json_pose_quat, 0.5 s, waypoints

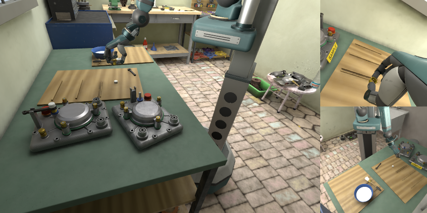R 414 390 926, -11 23 -97, 90 44 0, 4, tips 18 33 106, 18 59 108, 6 45 63. Base. Camera -133 946 1251, 38 -71 -59, -86 -50 6
{"arm": {"position": [0.414, 0.390, 0.926], "rotation": [0.108, -0.523, -0.843, -0.067], "gripper": 0.004, "thumb": [0.018, 0.033, 0.106], "index": [0.018, 0.059, 0.108], "middle": [0.006, 0.045, 0.063]}, "base": [0.000, 0.000, 0.000]}

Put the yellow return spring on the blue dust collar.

{"arm": {"position": [0.237, 0.480, 0.926], "rotation": [0.123, -0.357, -0.925, -0.047], "gripper": 0.000, "thumb": [0.018, 0.039, 0.103], "index": [0.019, 0.051, 0.104], "middle": [0.006, 0.044, 0.063]}, "base": [0.000, 0.000, -0.001]}
